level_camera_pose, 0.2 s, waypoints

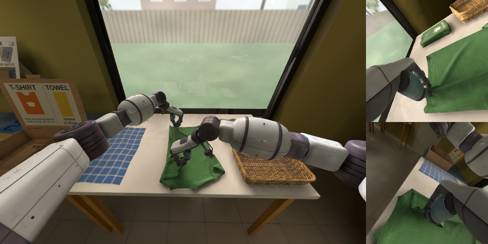R -13 520 386, -1 100 -1, -99 -1 17, 0, tips 20 46 154, 25 65 155, 6 60 154. L -49 539 739, -3 100 6, -93 -1 -37, 0, tips 22 -50 154, 29 -68 155, 5 -61 155. Base. Head 0 35. Camera 581, 0 57 82, 100 0 0
R497630347499600499401499517000t500500500i500500500m500500500 L488635435497600506407499463000t500500500i500500500m500500500 B500500500 E500500

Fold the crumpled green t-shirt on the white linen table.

R498631347499600500401499517000t505531488i503478492m501493496 Lt503472488i500518493m502509495
